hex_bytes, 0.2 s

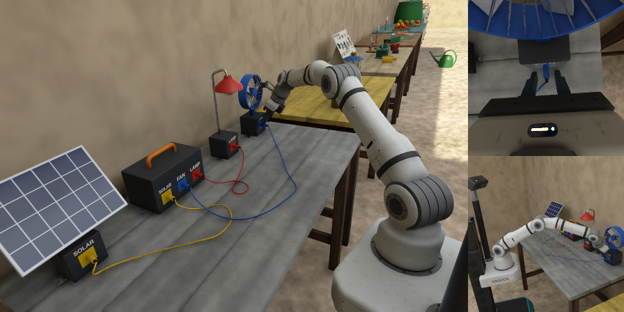R 106 512 1321, -41 87 27, 53 -1 85, 34. Base. Camera 581, -4 46 89, 100 8 0

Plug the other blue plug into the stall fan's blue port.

77D7555E9800800800AFB800800800
